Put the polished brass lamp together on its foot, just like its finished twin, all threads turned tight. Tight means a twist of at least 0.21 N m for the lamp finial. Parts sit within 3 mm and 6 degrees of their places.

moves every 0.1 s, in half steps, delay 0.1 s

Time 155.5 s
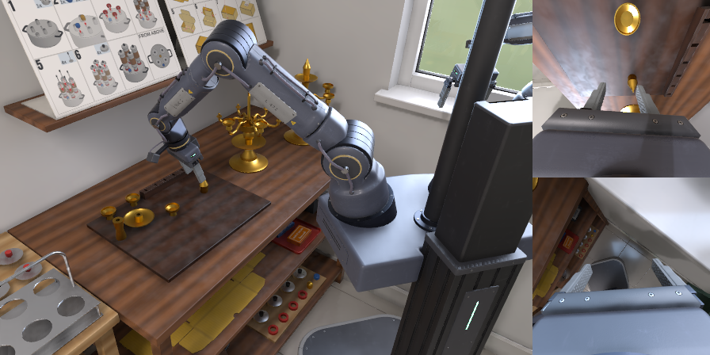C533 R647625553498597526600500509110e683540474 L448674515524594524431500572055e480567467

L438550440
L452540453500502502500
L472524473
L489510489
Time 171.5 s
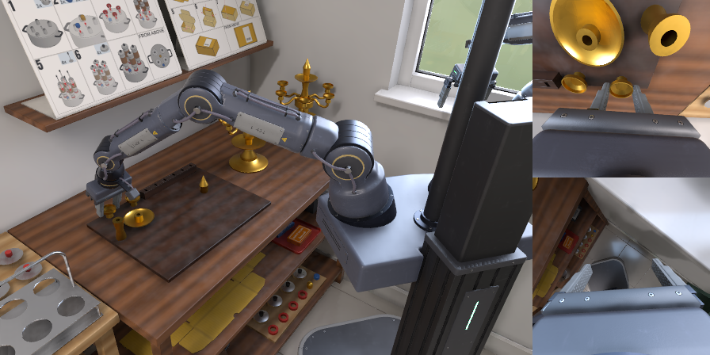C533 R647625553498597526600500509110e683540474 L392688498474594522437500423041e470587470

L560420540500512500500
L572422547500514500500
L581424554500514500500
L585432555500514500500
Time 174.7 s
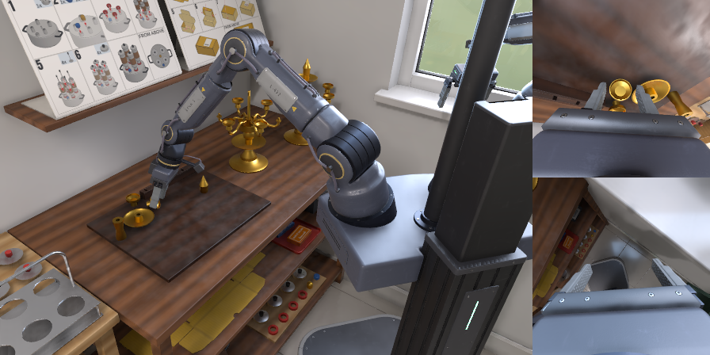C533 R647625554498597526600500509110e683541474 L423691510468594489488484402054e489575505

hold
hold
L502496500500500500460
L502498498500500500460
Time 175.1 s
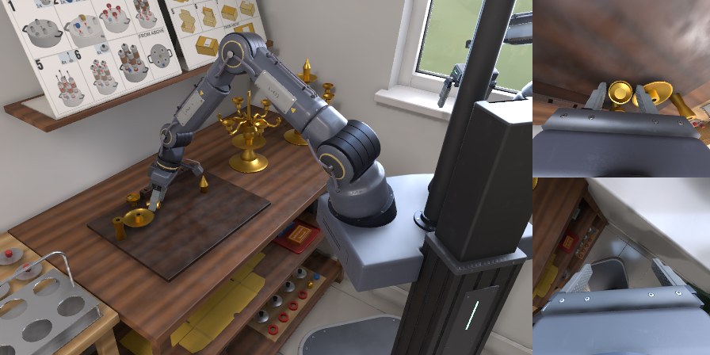C533 R647625553498597526600500509110e683541473 L423692510468594489488484402054e488575505

L502498498502500500460
hold
L500498498500500500500
L502498498500500500460
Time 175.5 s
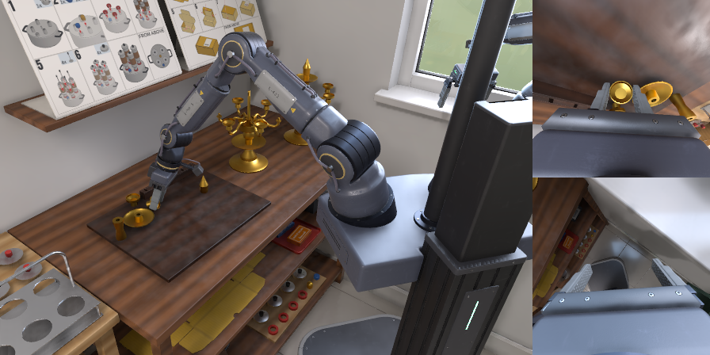C533 R647625553498597526600500509110e683541474 L423692510468594489488485402040e488575505

hold
hold
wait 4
L502486500
L504470504500496498500
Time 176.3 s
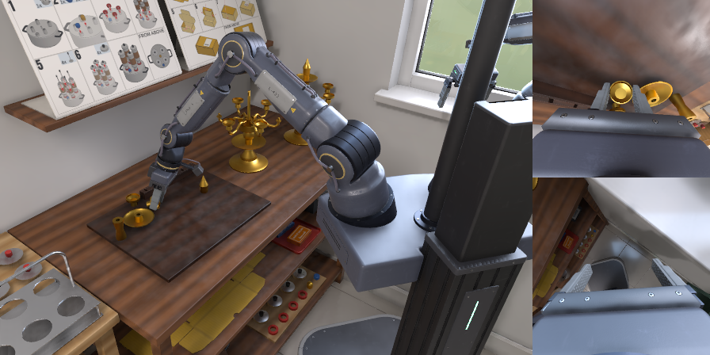C533 R647625554498597526600500509110e683540474 L423692510468594489488485402040e488574505

L517450516499486492500
L531434531500476484500
L545424549503466474500
L557418558505458468500
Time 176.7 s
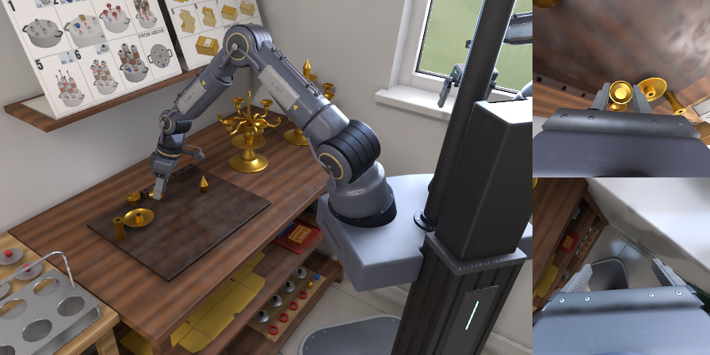C533 R647625553498597526600500509110e683540474 L426683514475596486497485401040e492569505

L566416565509452467500
L570418567513448467500
L571418571515446465500
L571420573519446468500
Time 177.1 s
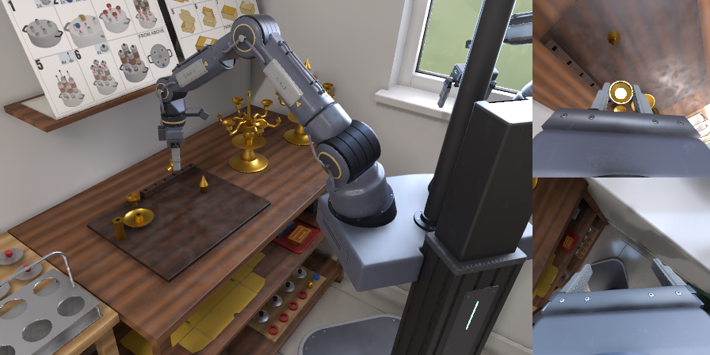C533 R647625553498597526600500509110e683541473 L441663530506599491532489406040e496563503

L571422575523446470500
L571420579527444470500
L568424583531444473500
L564428589533440475500
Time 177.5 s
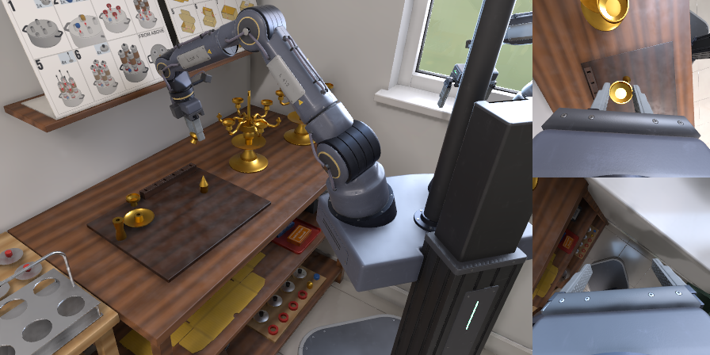C533 R647625553498597526600500509110e683541473 L454649544525596511561493421040e499558500

L557436598536438477500
L546448601538438482500
L532468604539440488500
L514492600535446493500
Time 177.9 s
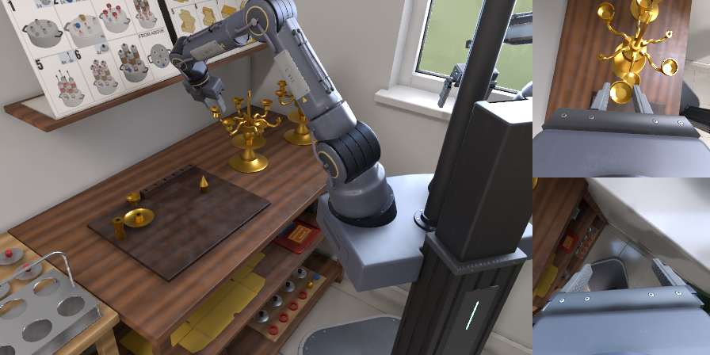C533 R647625553498597526600500509110e683541474 L466635565528584547589496454040e504551493

L495522590528456497500
L480542576522466498500
L477544552514478499500
L481530526508490503500
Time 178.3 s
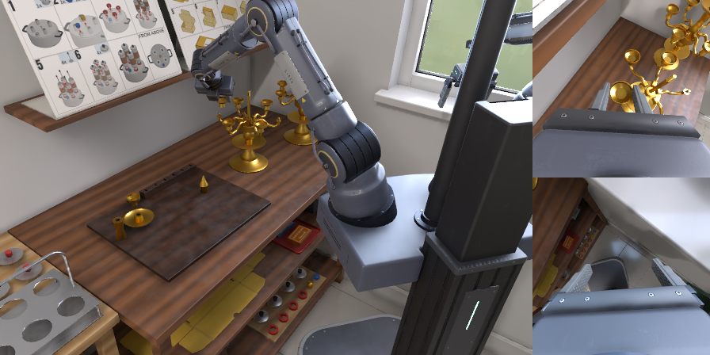C533 R647625554498597526600500509110e683540474 L466640586510569571599498488040e502554498

L489516509504496502500
hold
hold
hold
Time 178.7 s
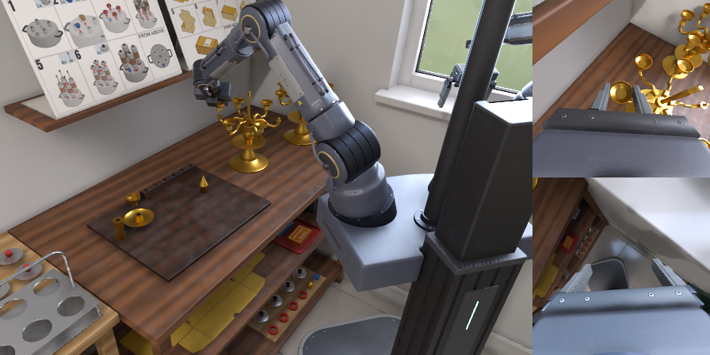C533 R647625553498597526600500509110e683541473 L464643589507568573600499491040e501556499

hold
hold
L500498498
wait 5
L500506496
L500516496
L502518496
L502516498
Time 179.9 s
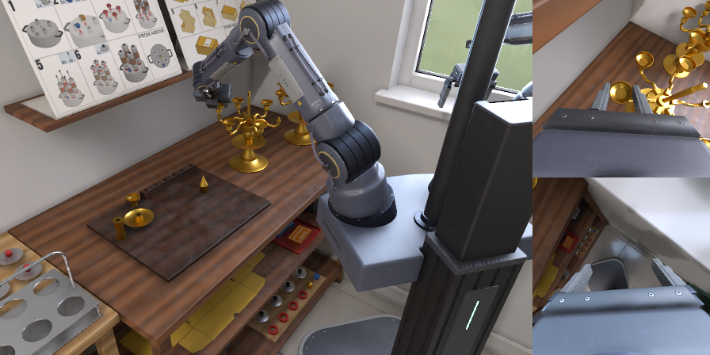C533 R647625553498597526600500509110e683541473 L463645588507568573600499491040e500557499

L502514498
L500512498
L500506498
hold
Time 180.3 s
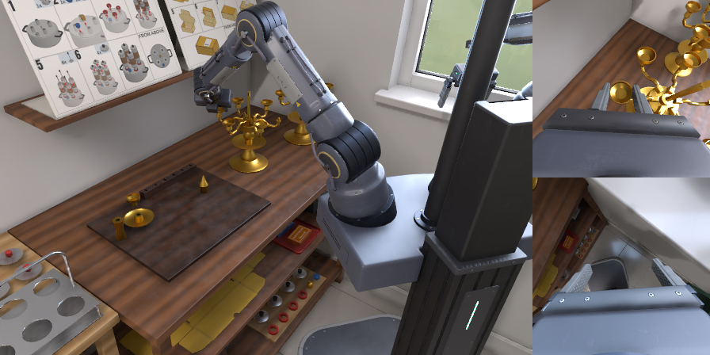C533 R647625553498597526600500509110e683541473 L463648588507568573600499491040e498559500

hold
L502500498500500502511
hold
hold
hold
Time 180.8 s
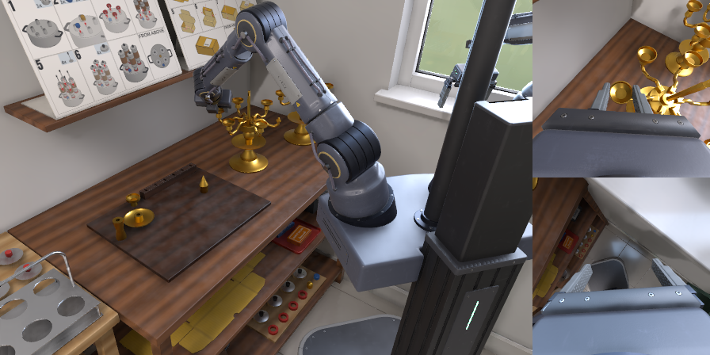C533 R647625553498597526600500509110e683541474 L463649588507568573600500491040e498558499

hold
L500498498
hold
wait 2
L501486486
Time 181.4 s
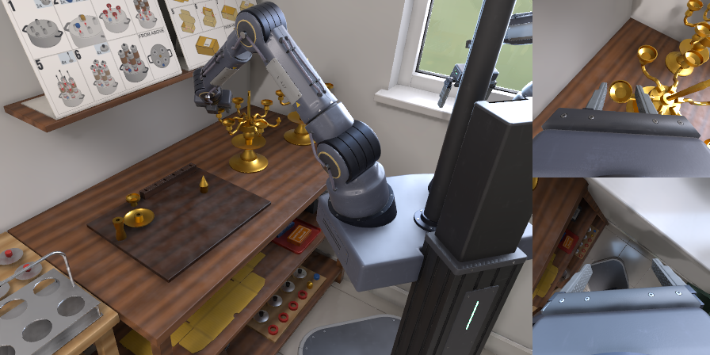C533 R647625553498597526600500509110e683541473 L463649588507568573600500491051e498559500

L503470474
L512452457496504500500
L522444442490508499500
L518448423482516502500
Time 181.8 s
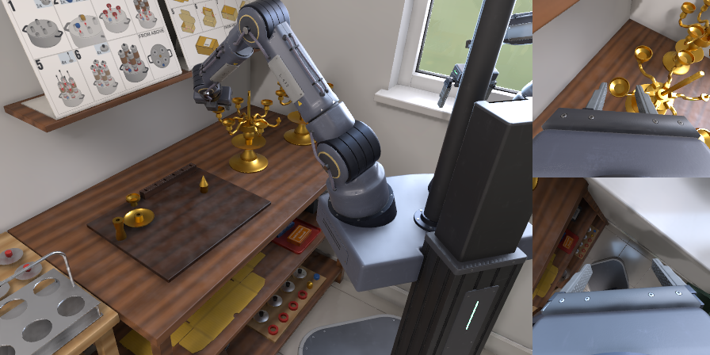C533 R647625553498597526600500509110e683541473 L464643583508568573599500490051e501554495

L507464408473524505503
L486494396465532509500
L465520388459538512500
L449542386456540516500
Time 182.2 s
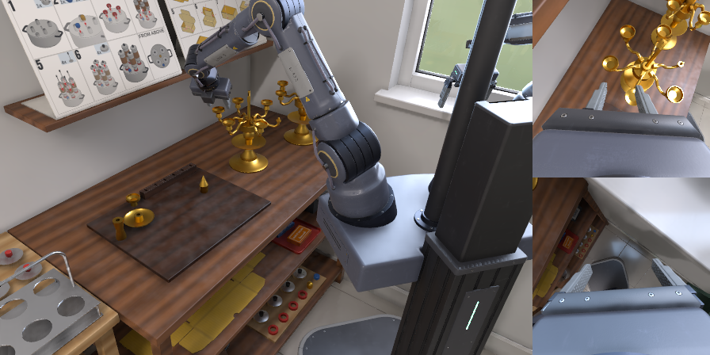C533 R647625553498597526600500509110e683540474 L464637562516583554595500470051e506547488

L440556390456540520500
L435566401460538520500
L433570409464538523500
L428572413467536525500
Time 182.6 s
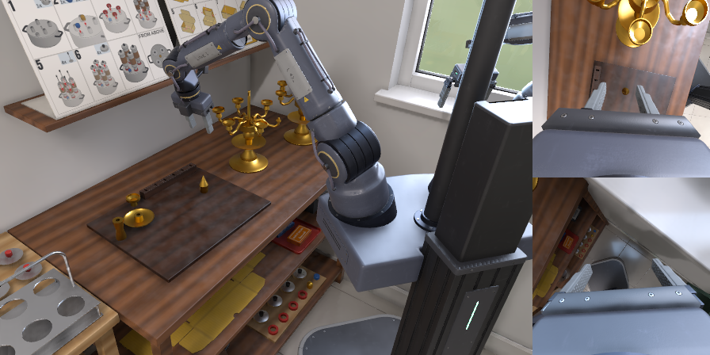C533 R647625553498597526600500509110e683540474 L453647542515596525585500447054e502552493

L424572418469534527500
L421572424471534529500
L418570432473534530500
L411570443477532530500
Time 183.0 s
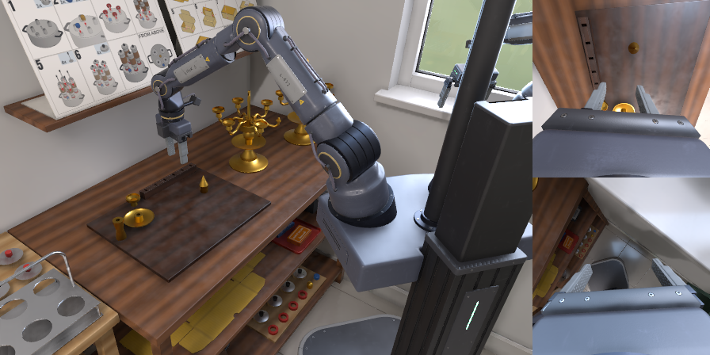C533 R647625554498597526600500509110e683540474 L437663525500600500568500426054e497560500

L406572453481530530500
L406568471485526527500
L413562485490520523500
L432546495492514515500
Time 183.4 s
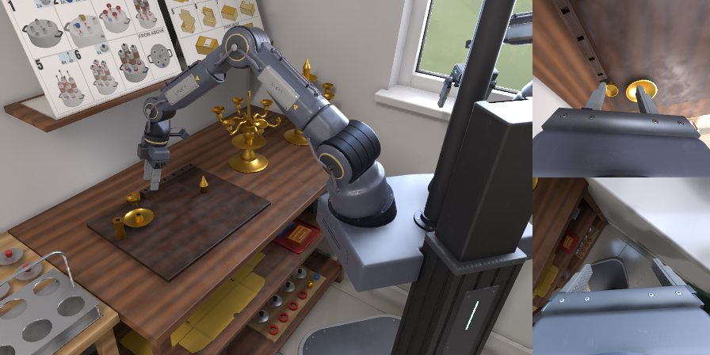C533 R647625553498597526600500509110e683541474 L414680514476596486548499412054e487578506

L458528502497508510500
L480512504
hold
hold
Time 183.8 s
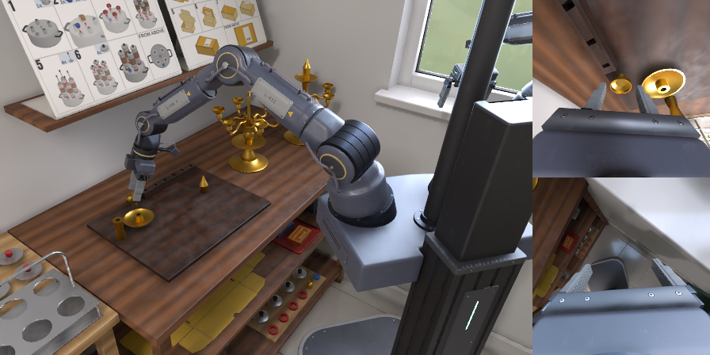C533 R647625553498597526600500509110e683541473 L406686514470594486543500410054e485584507

hold
hold
L498506498
L495516493500500502500
L495520493
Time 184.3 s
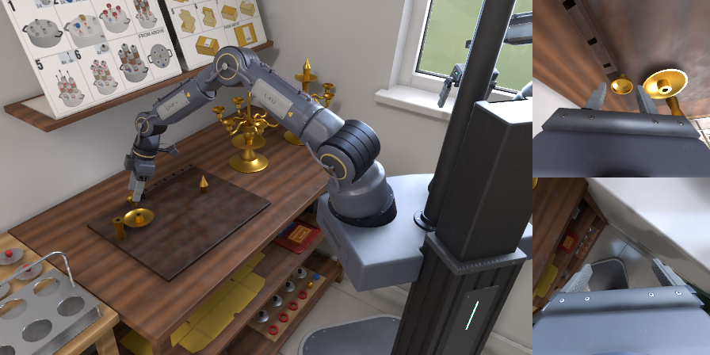C533 R647625553498597526600500509110e683541473 L406687514469594486543500410054e484584507

L494518495
L496510498
hold
hold
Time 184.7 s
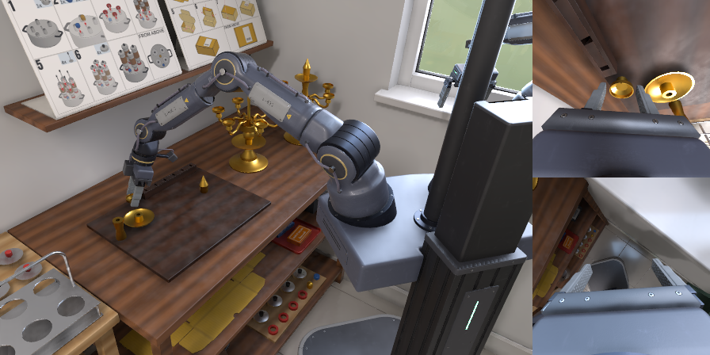C533 R647625553498597526600500509110e683541473 L404691514469594486543500410054e483587507

L502498498500500500460
L502498498500500500460
L502498498500500500460
hold
L502498498500500500460
hold
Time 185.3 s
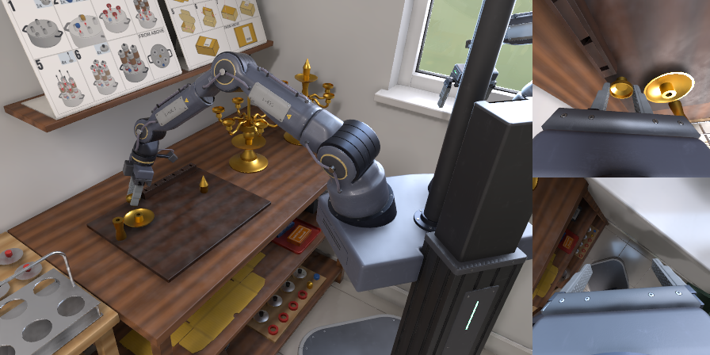C533 R647625553498597526600500509110e683541473 L404691513469594485543500410040e483587507

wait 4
L504484498
L508468499500502500500
L524448498500506500500
L545430496500510500500
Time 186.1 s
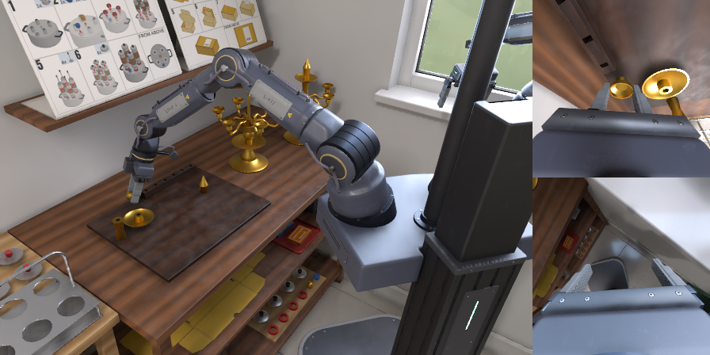C533 R647625553498597526600500509110e683541473 L406687513469594486542500409040e484585507

L562416500500516500500
L572412507500522500500
L579412516500526500500
L582416524498530500500
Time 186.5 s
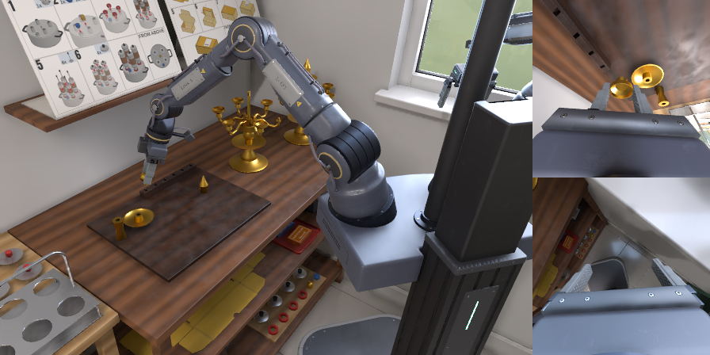C533 R647625553498597526600500509110e683540474 L421667515467594491527501404040e498561502

L585422534498534500500
L584428542500538500500
L588432549500542498500
L589436555500544498500
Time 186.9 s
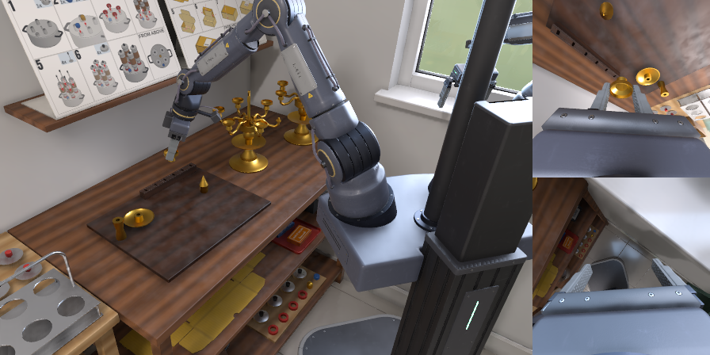C533 R647625554498597526600500509110e683540474 L439652524466594501500500400040e511546493

L590442561500546500500
L590448565500548500500
L590452571500550500500
L587458573500552498500
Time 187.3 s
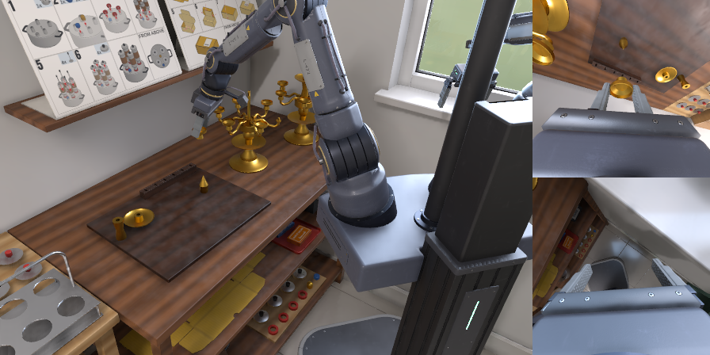C533 R647625554498597526600500509110e683540474 L456642536467594511469500405040e518540485

L587464573500552498500
L591464577500552500500
L591470577500552500500
L591476575500552498500
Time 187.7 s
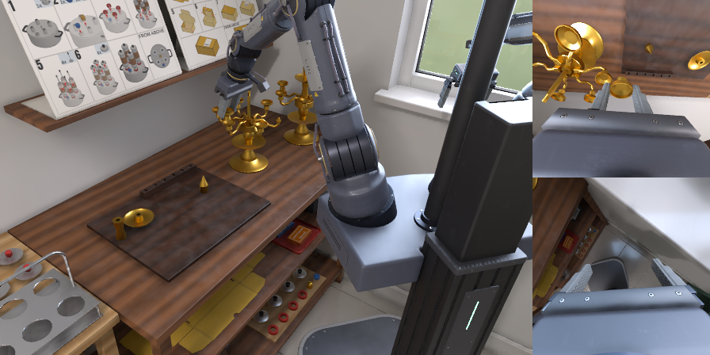C533 R647625553498597526600500509110e683540474 L478633554475594523432500427040e521537480

L595482578500554498500
L595490576500554500500
L595506576502554500500
L592520569502550498500
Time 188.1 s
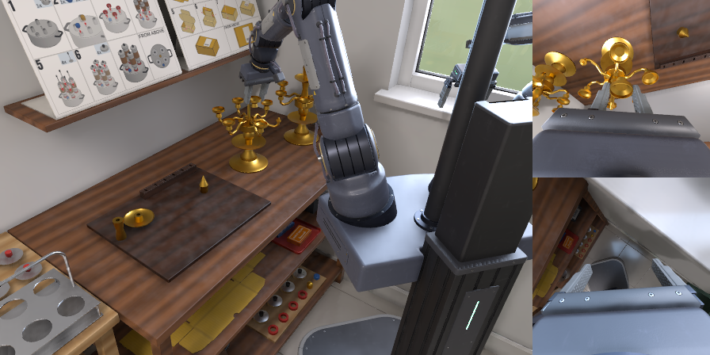C533 R647625554498597526600500509110e683540474 L498632571487594531408500460040e522539486

L583540560500546498500
L568552549500538500500
L545548531500524500500
L523534512502512498500
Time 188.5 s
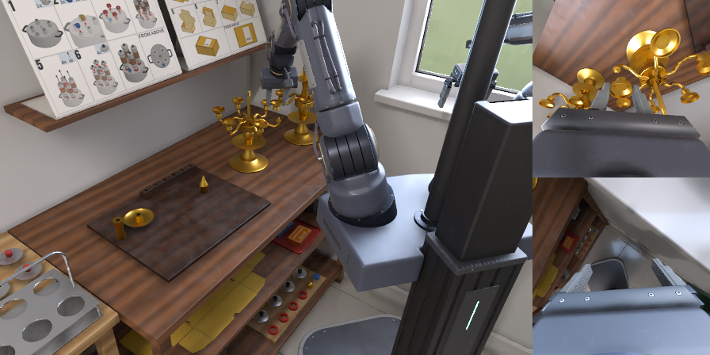C533 R647625554498597526600500509110e683541474 L512641582495594532401500485040e522542496

L510518501
L502504498
hold
hold
hold
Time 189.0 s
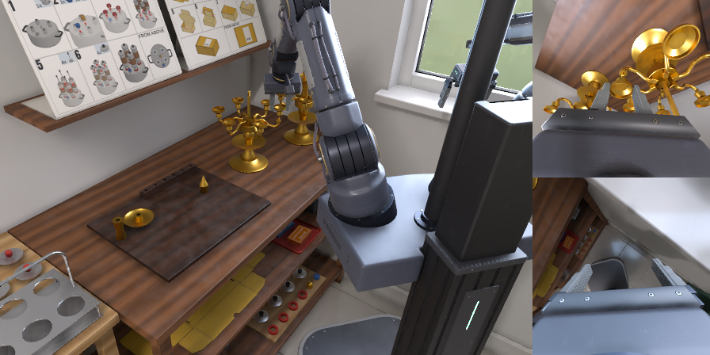C533 R647625554498597526600500509110e683541473 L514644583497594533401501489040e522544499

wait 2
L498506498500500502500
L498516496
L498518496
L498516498
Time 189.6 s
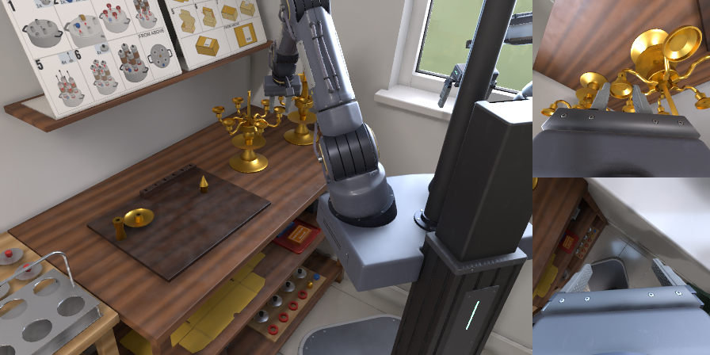C533 R647625554498597526600500509110e683541473 L514647582497594533401500489040e522544500

L500516498
L500514498
hold
hold
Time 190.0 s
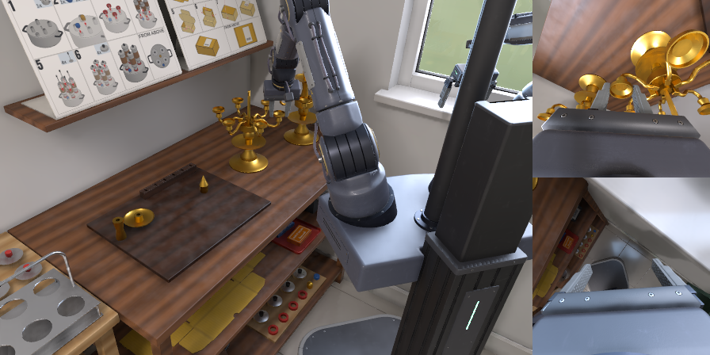C533 R647625554498597526600500509110e683540474 L514650582497594533401501489040e522546502

hold
L500500498500500500511
hold
hold
hold
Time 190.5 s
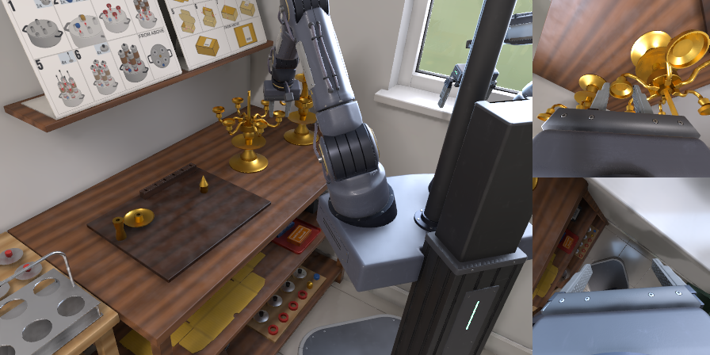C533 R647625554498597526600500509110e683541474 L514650582497594533401500489048e522546502

hold
hold
L499482492
L495466485502500500500
L479456468
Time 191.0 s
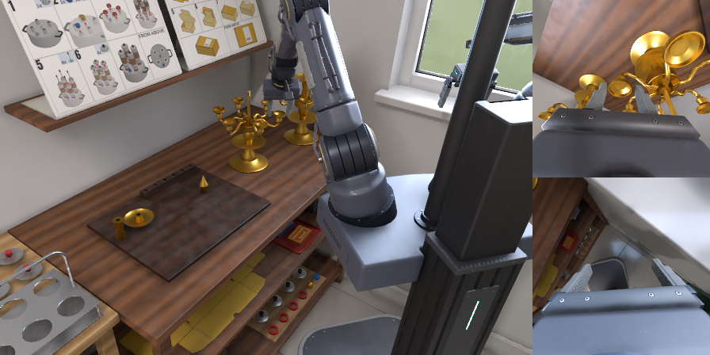C533 R647625554498597526600500509110e683541473 L513647581497594534401500489051e522544499

L459456450500498500500
L434468433
L420482418500498500489
L414498411500498500500
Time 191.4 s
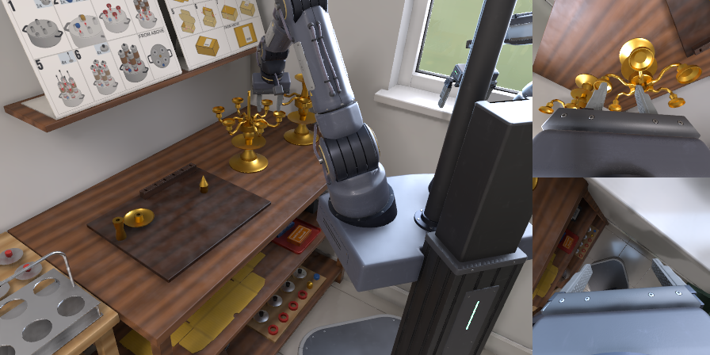C533 R647625553498597526600500509110e683541473 L502640570496594534401501488051e519541489

L414506413500496500500
L412512413
L414516411
L416520413500498500500
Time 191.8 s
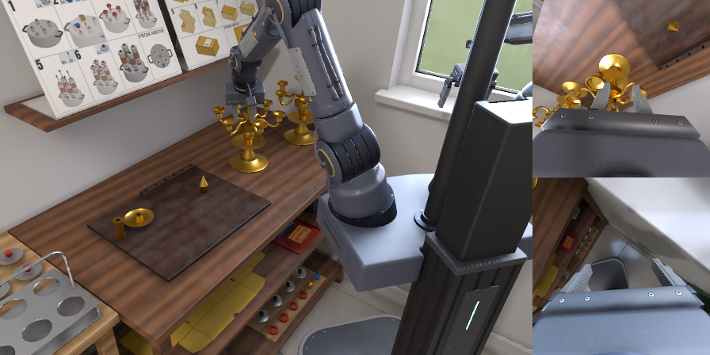C533 R647625554498597526600500509110e683540474 L484642551496594534401501486040e514540476

L416524413
L416526413500498502500
L414526413500496502500
L418526416
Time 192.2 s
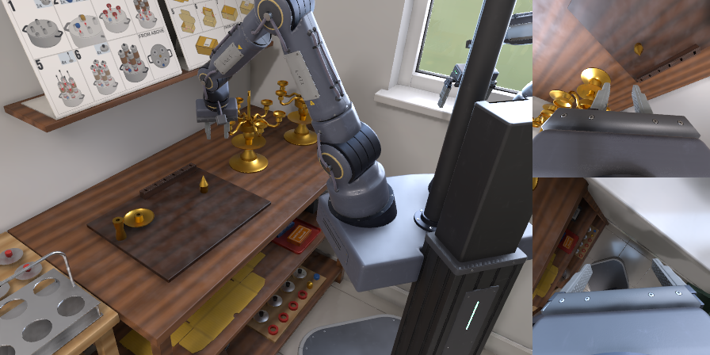C533 R647625553498597526600500509110e683540474 L465647533495594534401501484040e510541470

L418530416
L418530416500498502500
L418530416
L416532413498496500500
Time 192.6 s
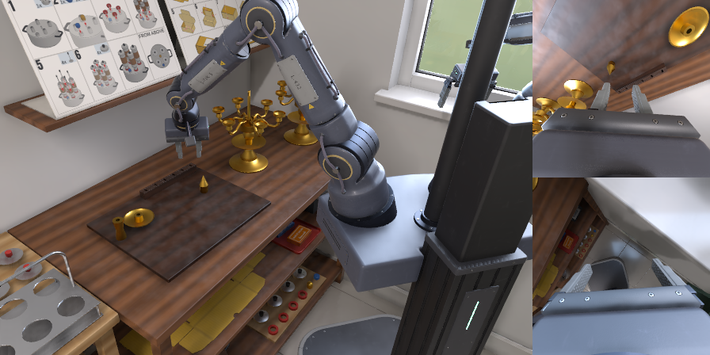C533 R647625553498597526600500509110e683540474 L447654515494594534402500482040e503545469

L418536414
L420536416500498502500
L420538418
L420542418500498502500
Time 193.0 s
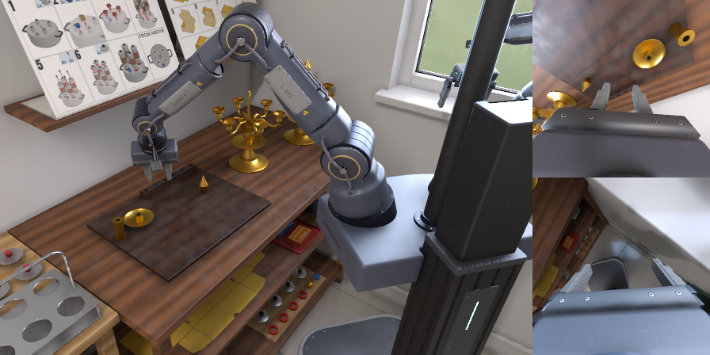C533 R647625553498597526600500509110e683540474 L427663494494594534402500481040e489556466

L421544420500496500500
L425548422
L434548431500498502500
L455540451500498502500
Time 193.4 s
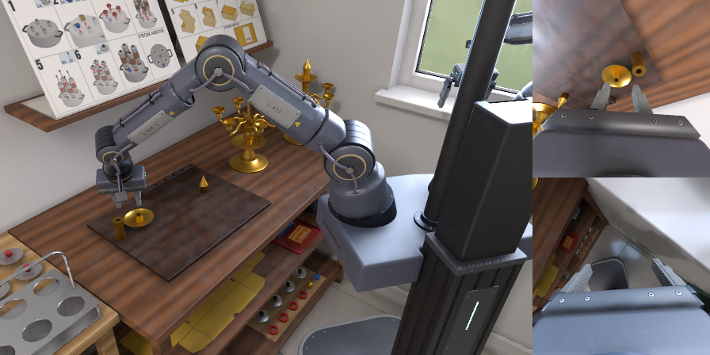C533 R647625553498597526600500509110e683540474 L412672480493594534402501479040e480567463

L473528471
L489512487
L498502496
hold
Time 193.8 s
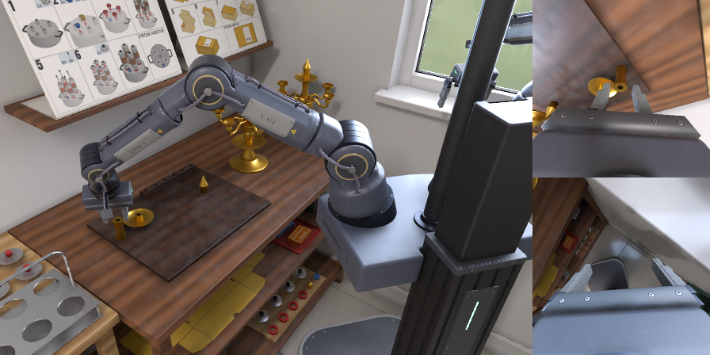C533 R647625553498597526600500509110e683540474 L407677474493594534402500478040e474576460

hold
hold
L502498500
L502498502
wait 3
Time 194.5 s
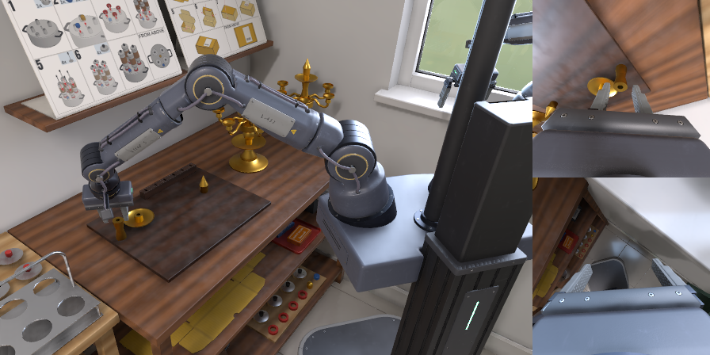C533 R647625553498597526600500509110e683540474 L407677474493594534402500478040e474576460

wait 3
L502504502
L503514506
L503524510
L501528512
L499526510
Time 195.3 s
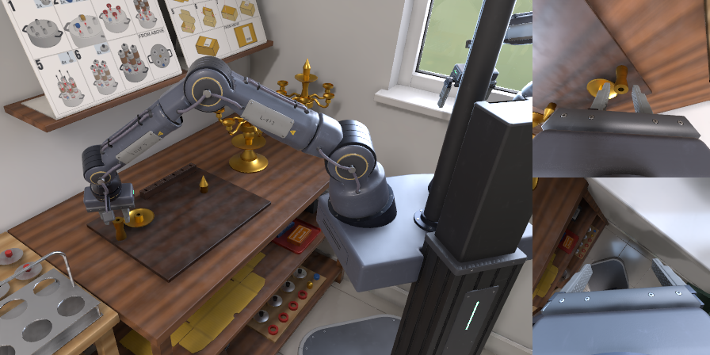C533 R647625553498597526600500509110e683540474 L407681476493594534402500478040e473579461

L499518508
hold
hold
hold
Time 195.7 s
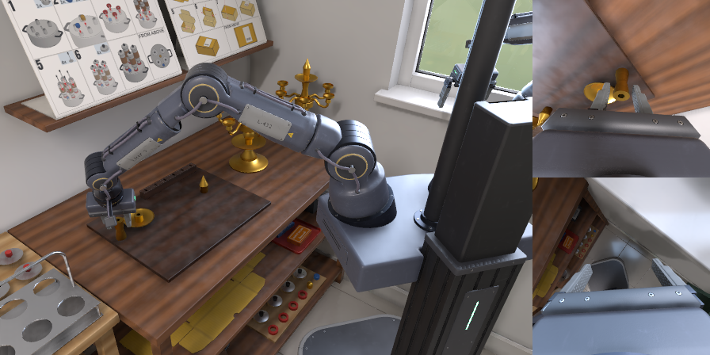C533 R647625553498597526600500509110e683540474 L406685477493594534402500478040e472581461

L502498498500498500460
hold
hold
hold
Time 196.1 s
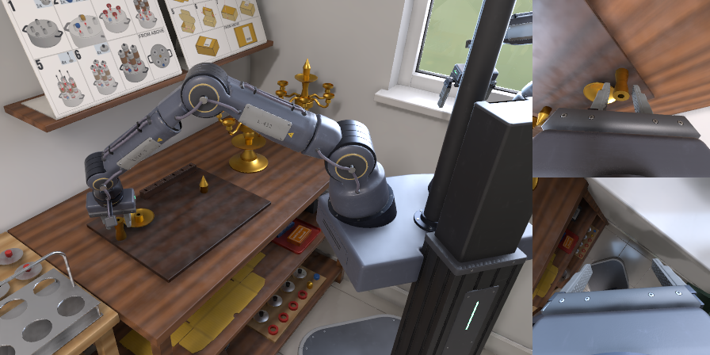C533 R647625553498597526600500509110e683540474 L406685477492594534403500477040e472581461

hold
hold
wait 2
L504484502
L507470507
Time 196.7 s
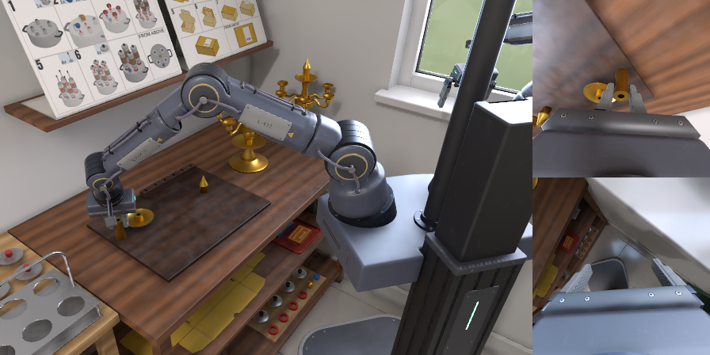C533 R647625553498597526600500509110e683541474 L406685477493594533403500477026e472580461

L520456522
L534446542
L546434561
L555430570
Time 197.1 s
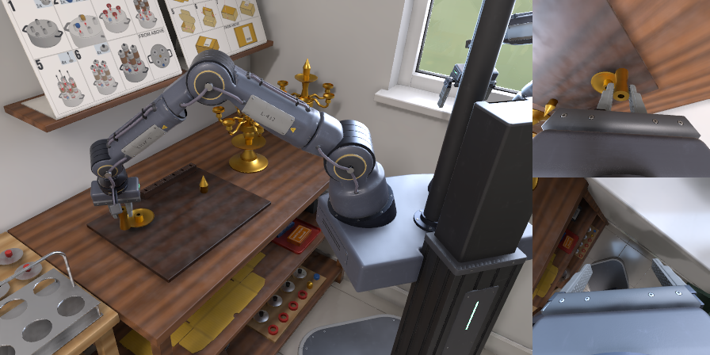C533 R647625553498597526600500509110e683540474 L411675484492594533403500477026e478569464

L563430578500498500500
L563436576
L563436578
L564436581
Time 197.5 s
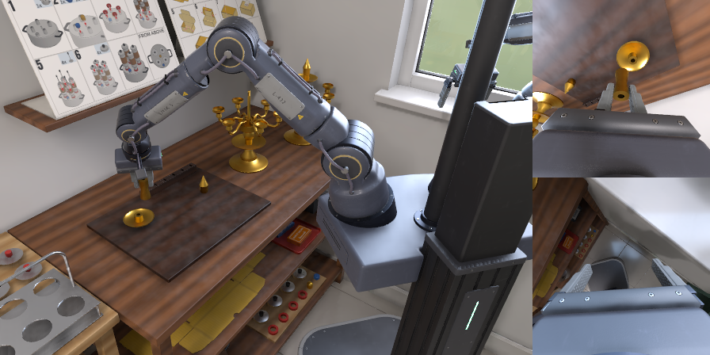C533 R647625553498597526600500509110e683540474 L422663498492594533403500476026e487558468

L564438581500498500500
L562440580
L564438583
L564440583
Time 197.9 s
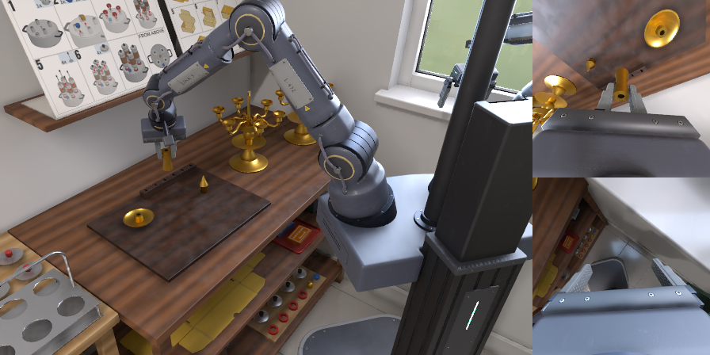C533 R647625553498597526600500509110e683540474 L436650516491594533403500475026e499548471

L562442580500498498500
L564442583
L566444583502498500500
L564444581
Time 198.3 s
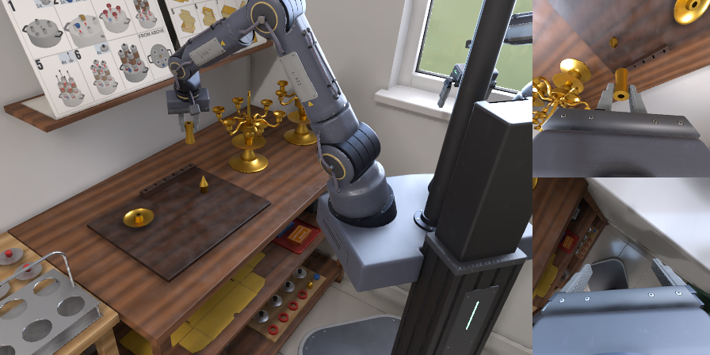C533 R647625553498597526600500509110e683540474 L451637536491594533403500474026e509542473

L566444583
L564448583500498500500
L568448587
L566450583e519498534
